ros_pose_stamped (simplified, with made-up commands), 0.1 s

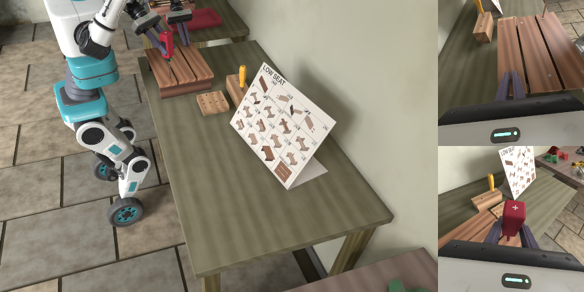R 345 -165 249, 39 -66 -64, -86 -51 0, 42. L 521 79 118, -5 -71 -70, -100 8 -1, 9. Base. Camera -66 -1476 998, 32 64 -70, 90 -44 0
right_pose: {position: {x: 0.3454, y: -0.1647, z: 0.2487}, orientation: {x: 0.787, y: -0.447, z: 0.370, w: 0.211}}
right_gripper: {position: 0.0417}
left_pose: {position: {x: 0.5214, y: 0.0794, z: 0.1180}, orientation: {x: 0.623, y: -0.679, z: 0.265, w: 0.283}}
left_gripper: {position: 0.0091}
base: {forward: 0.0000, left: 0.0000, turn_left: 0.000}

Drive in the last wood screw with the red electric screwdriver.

right_pose: {position: {x: 0.3477, y: -0.1691, z: 0.2350}, orientation: {x: 0.784, y: -0.452, z: 0.369, w: 0.214}}
right_gripper: {position: 0.0276}
left_pose: {position: {x: 0.5212, y: 0.0800, z: 0.1091}, orientation: {x: 0.625, y: -0.682, z: 0.257, w: 0.281}}
left_gripper: {position: 0.0095}
base: {forward: 0.0001, left: 0.0000, turn_left: 0.000}
